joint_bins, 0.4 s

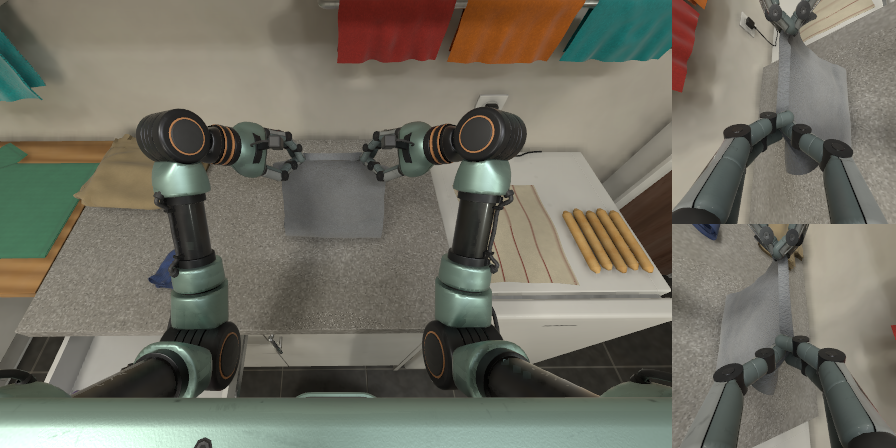R joints 21 -9 117 29 -100 3, 563 -67 408, 49 60 -63, 79 0 61, 0, tips 0 -7 145, 12 -1 145, -12 8 146. L joints 21 -6 118 31 -100 4, 563 80 409, 51 -58 -64, -78 0 -62, 0, tips 0 5 145, 12 2 144, -12 -8 147. Torso joints 840. Base. Head 0 56. Camera 125 0 829, 56 0 -83, 0 -100 0

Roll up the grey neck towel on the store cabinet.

129 128 114 124 138 122 0 128 128 128 128 128 128 128 128 128 129 127 114 123 138 122 0 128 128 128 128 128 128 128 128 128 128 128 128 128 128 128
